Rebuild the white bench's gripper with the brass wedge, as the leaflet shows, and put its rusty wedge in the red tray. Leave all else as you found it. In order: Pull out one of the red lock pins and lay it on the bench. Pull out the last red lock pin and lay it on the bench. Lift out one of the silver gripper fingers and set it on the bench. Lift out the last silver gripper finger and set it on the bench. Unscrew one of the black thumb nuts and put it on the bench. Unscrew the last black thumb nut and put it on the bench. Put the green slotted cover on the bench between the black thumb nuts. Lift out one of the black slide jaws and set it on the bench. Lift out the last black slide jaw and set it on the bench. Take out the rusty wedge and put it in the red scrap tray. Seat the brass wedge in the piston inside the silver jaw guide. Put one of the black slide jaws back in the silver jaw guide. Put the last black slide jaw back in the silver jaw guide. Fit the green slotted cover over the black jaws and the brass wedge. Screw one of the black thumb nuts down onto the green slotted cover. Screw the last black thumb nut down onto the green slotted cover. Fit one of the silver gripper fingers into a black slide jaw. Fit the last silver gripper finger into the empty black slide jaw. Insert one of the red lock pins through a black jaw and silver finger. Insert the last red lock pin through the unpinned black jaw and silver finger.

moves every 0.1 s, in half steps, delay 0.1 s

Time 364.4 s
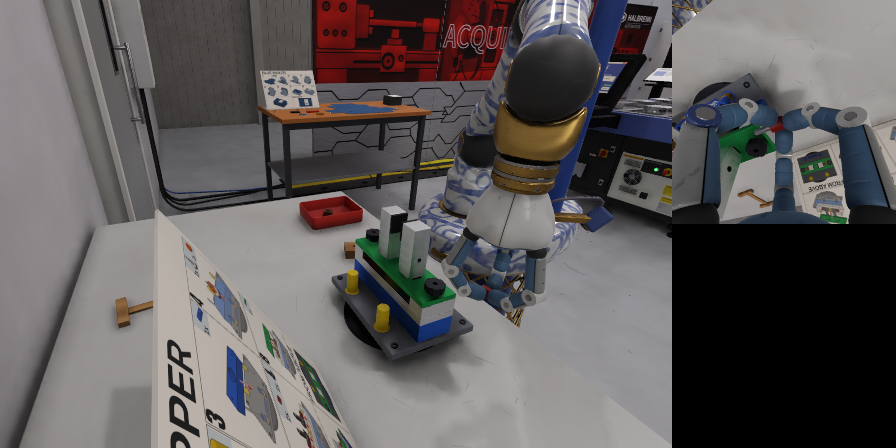C526 R546565336499600501444500417008t500485632i506504631m489507632e579485408

R440508539505504501500
R454530529
R477532516
R494520506501500502500
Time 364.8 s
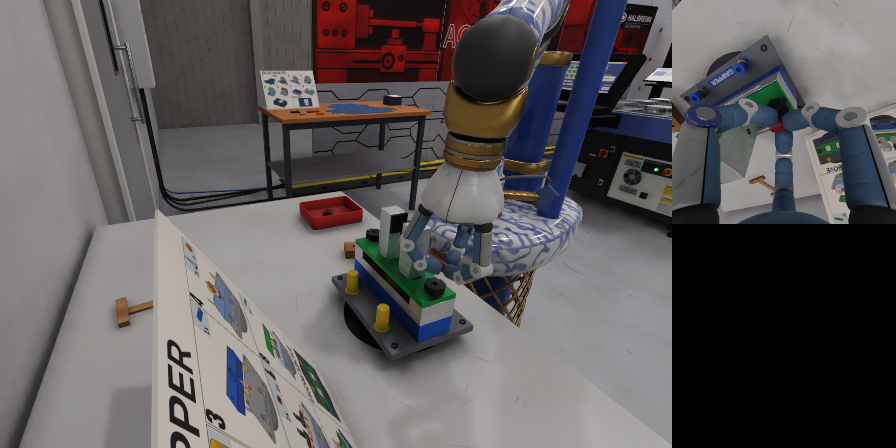C526 R534565344498600504442503419008t500485632i506504631m489506632e575485409

hold
hold
R498500504504502502500
R493502508507506505500
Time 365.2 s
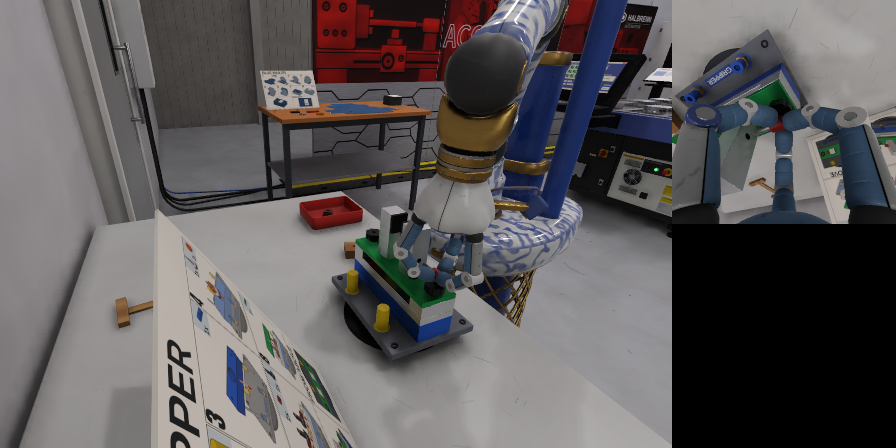C526 R533566344497600505442502419008t500485632i506504631m489506632e575485409

R493502511506504503500
R495500512
R495498512
R495498512
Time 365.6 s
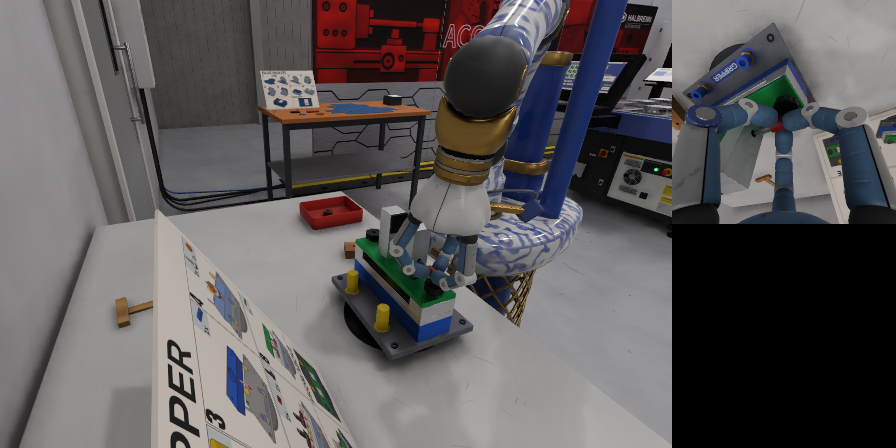C526 R532567346496600508440504420008t500485632i506504631m489506632e575485409

hold
hold
hold
R497500506
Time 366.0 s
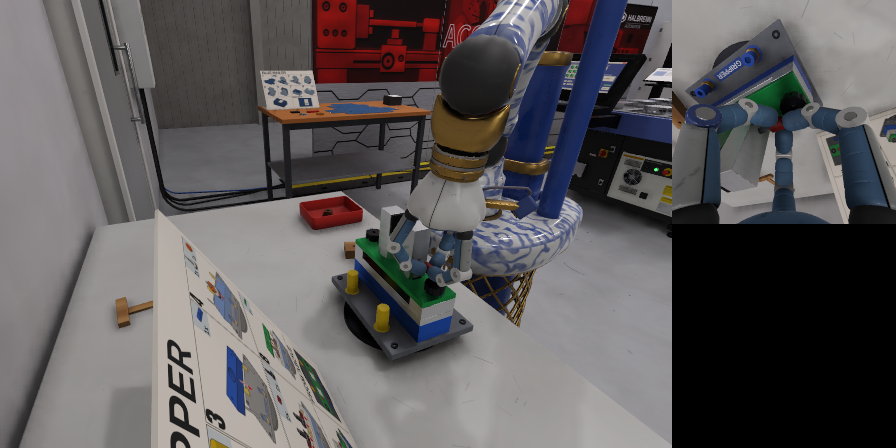C526 R532566348496600508440504420008t500485632i506504631m489506632e575484410

R495500512e506496503
R494498513
R495498512
hold
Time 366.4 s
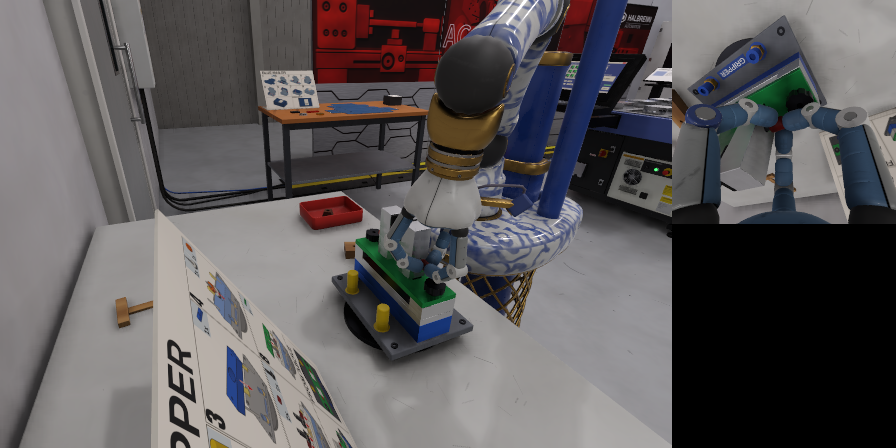C526 R531566350496600508440504420008t500485632i506504631m489506632e576484410

hold
R500500500
hold
Ri500499500
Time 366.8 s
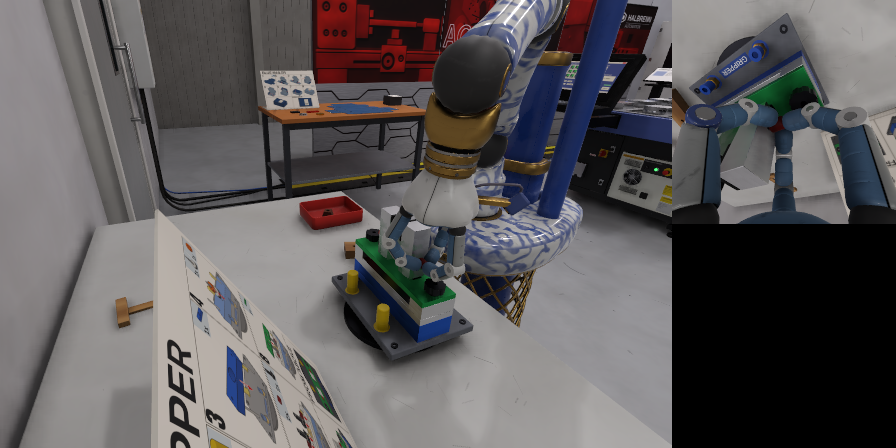C526 R530566350496600508440504420008t500485632i506504631m489506632e576483411

Rt500501500m501499500
Rt500499500i501500500m499500500
Rt500498500i501501500m499501500
Rt500498500i502502500m498501500
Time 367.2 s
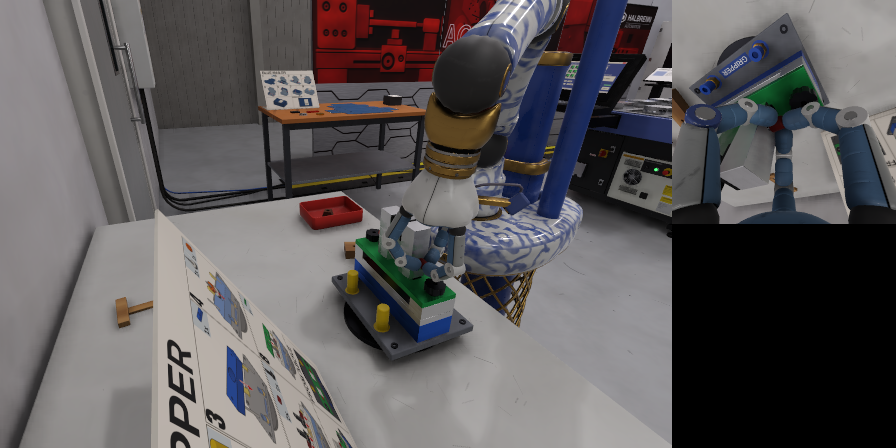C526 R530566350496600508440504420010t500483632i507504632m488507632e576483411

Rt500497500i502502500m497501500
Rt500494500i507504500m495503500
Rt500487501i514508500m491506500
Rt500481502i517510501m487508500
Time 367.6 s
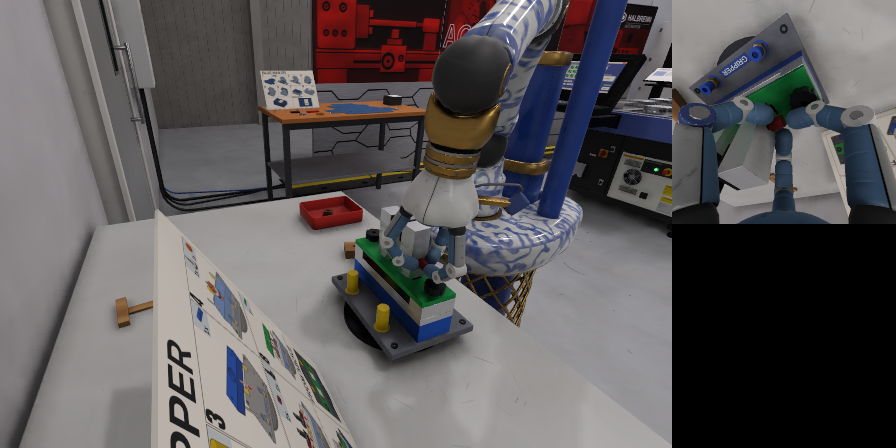C526 R530566350496600508440504420019t500479632i511507632m484509632e576483411

Rt500483502
Rt500495500
Rt500504498
R499500503t500506498
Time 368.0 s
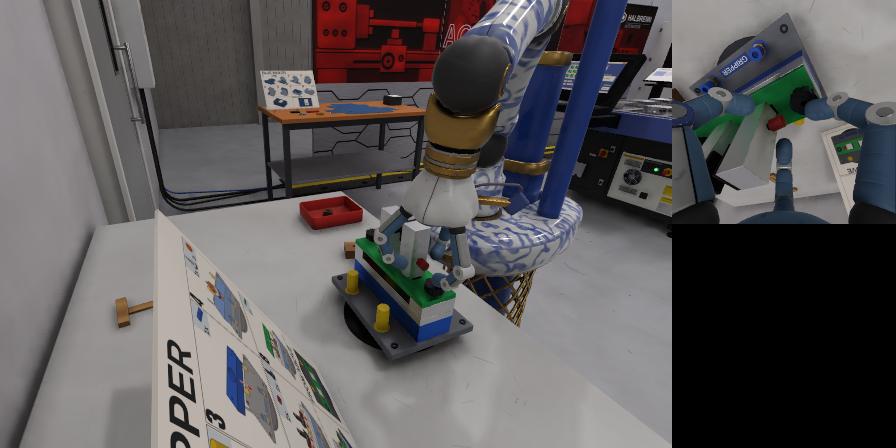C526 R530566350496600508440504420050t500463634i526515633m473516632e576483411

R495500512t500504499i501500500
R491500524
R489500529
R489498525
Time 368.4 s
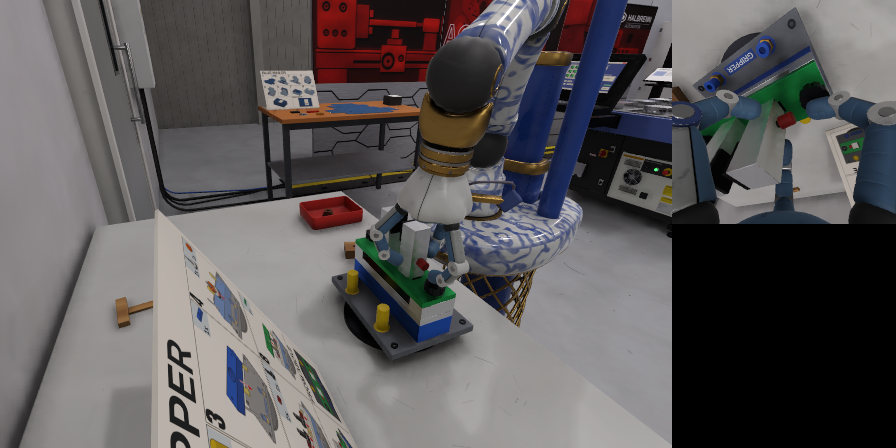C526 R529567354496600508440504420047t500468632i527516633m472516632e575482412

R495498515
R499500505
hold
hold
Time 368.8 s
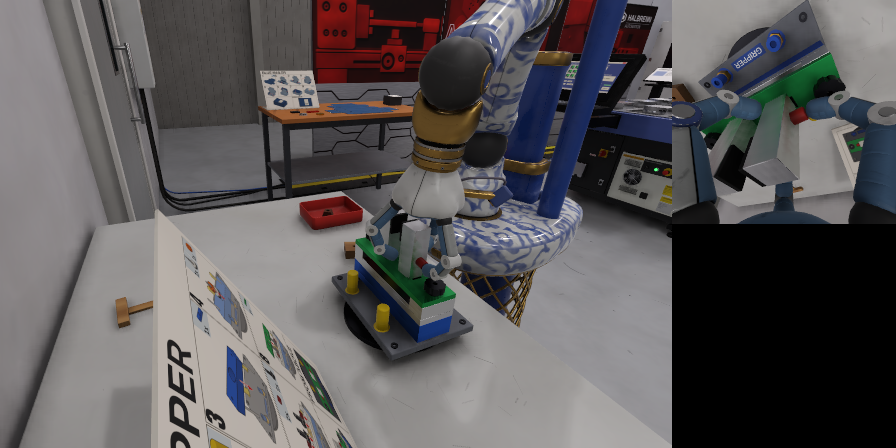C526 R528567356496600508440504420047t500468632i527516633m472516632e575481414

hold
R501498497
R501494495
R503484494
R502474496
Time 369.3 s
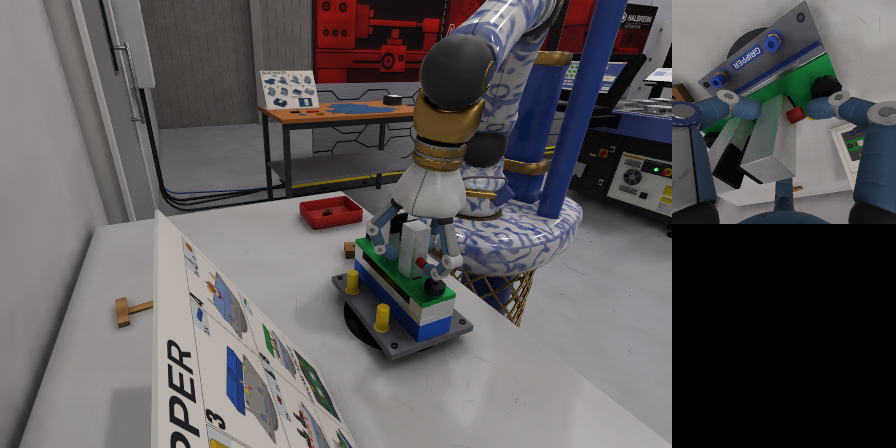C526 R528565355496600508440504420047t500468632i527516633m472516632e575481414

R502460496
R501450495
R501444495
R504444495t500498503i503502504m497501504
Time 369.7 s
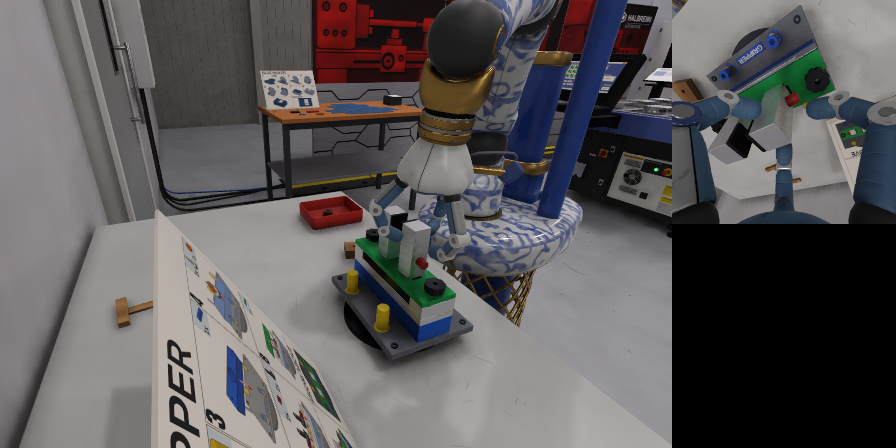C526 R529557354496600508440504420047t500468632i527516633m472516632e576480415

R513444502t500495507i508505510m492504510
R524442509t500490512i509505512m491505512
R543440519
R556442525
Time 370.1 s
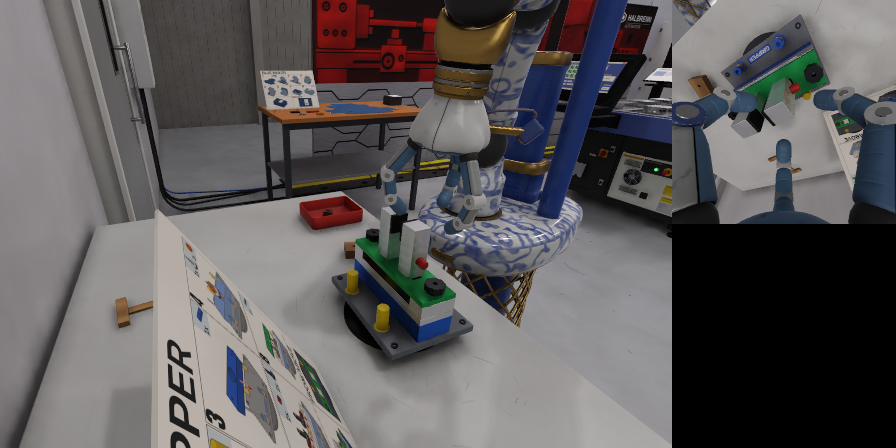C526 R532545355496600508440504420066t500461642i536521644m464521643e577478418

R562444527
R556450525
R543462519t500499500
R530474513
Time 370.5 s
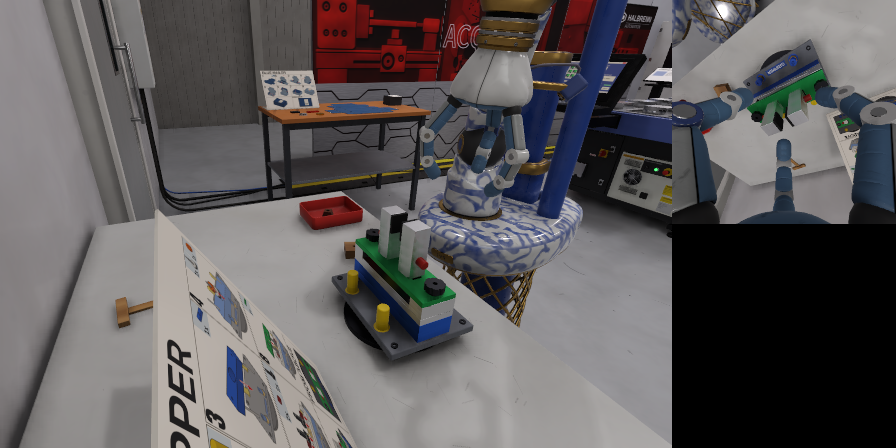C526 R544533361495600508440503420069t500458645i537521646m463521645e582472428

R515486505
hold
hold
hold
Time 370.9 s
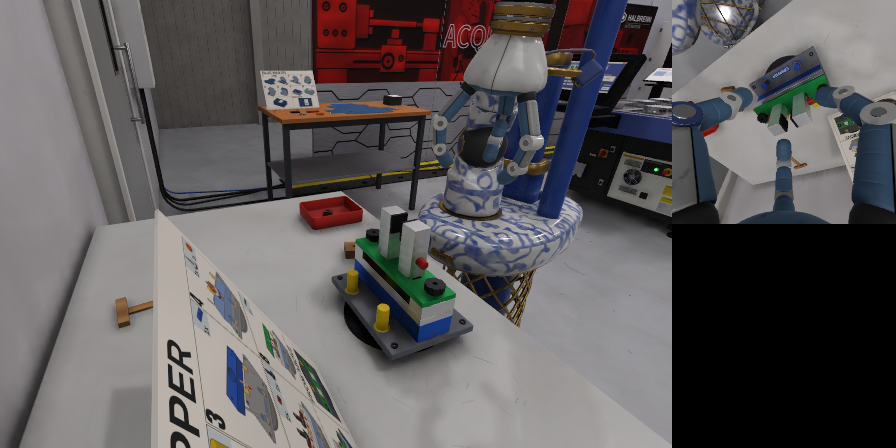C526 R547531362496600508440504420070t500457645i537521646m463521645e583471431

hold
R501500502
hold
R500500500
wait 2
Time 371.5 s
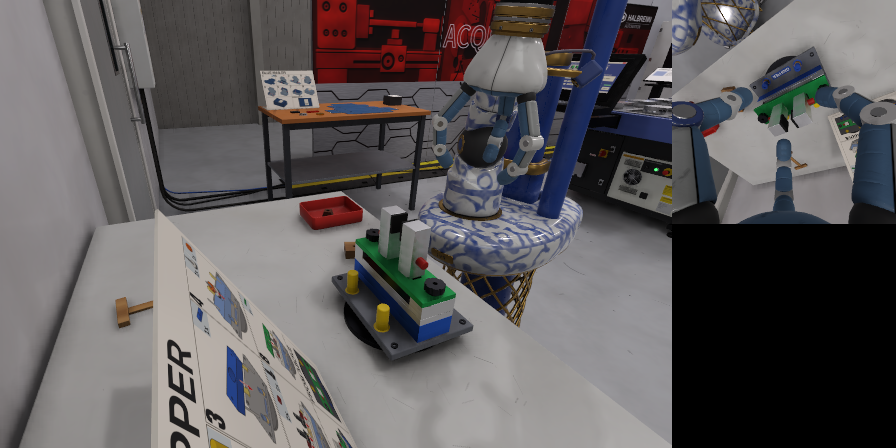C526 R547531362496600508440504420070t500457645i537521646m463521645e583471431

hold
hold
hold
hold
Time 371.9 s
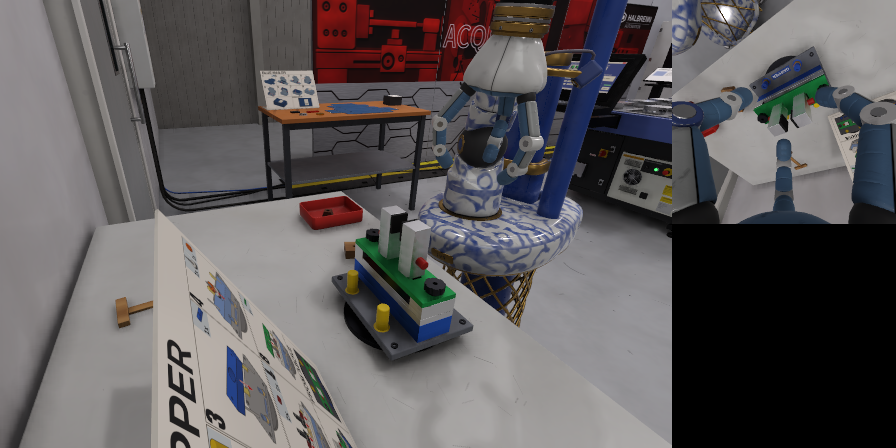C526 R547531362496600508440504420070t500457645i537521646m463521645e583471431

hold
hold
hold
hold
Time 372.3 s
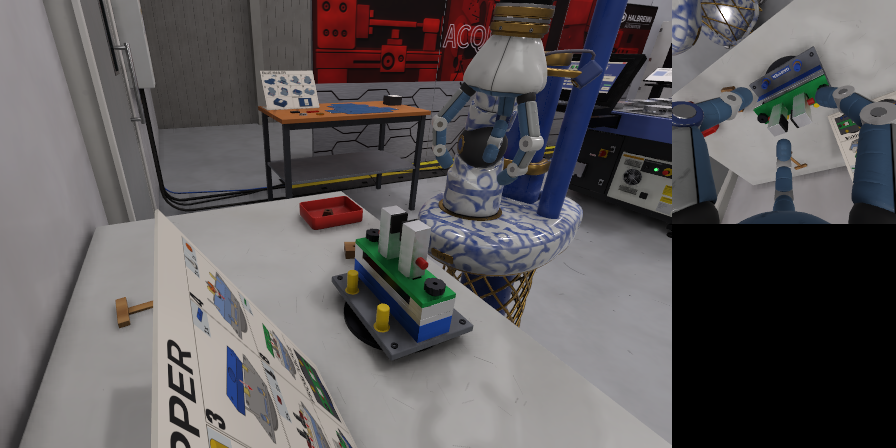C526 R547531362496600508440504420070t500457645i537521646m463521645e583471431

done
